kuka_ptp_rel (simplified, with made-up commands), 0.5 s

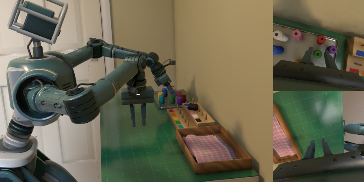R joints 101 63 -84 119 -78 101 -32, 380 -260 133, 0 0 -100, -100 1 0, 24. L joints 107 53 -117 83 85 -52 -146, 621 351 56, 50 0 -87, 1 -100 0, 40. Torso joints 252. Base. Camera 262 -1543 582, 9 96 -25, 99 -11 -6

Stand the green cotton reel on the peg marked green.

L: PTP_REL {A1 -3.06, A2 -0.28, A3 -0.29, A4 -0.34, A5 -2.02, A6 2.80, A7 1.35}
